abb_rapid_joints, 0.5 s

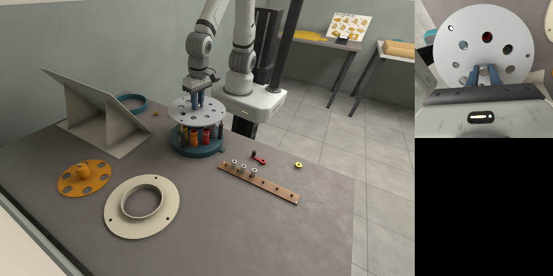R joints -4 10 126 -1 43 -79, 450 28 177, 1 -1 -100, 99 -11 1, 23. Torso joints 485. Base. Camera 993 457 578, -64 -44 -63, -60 80 5
MoveAbsJ [-4.3,10.0,126.4,-0.6,43.3,-78.6], vmax, fine, tool0;
g_MoveTo 22.9;
Set_torso [484.8];
Set_base [0.0,0.0,0.0];

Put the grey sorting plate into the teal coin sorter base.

MoveAbsJ [-4.4,11.0,127.1,-0.7,41.6,-78.4], vmax, fine, tool0;
g_MoveTo 0.0;
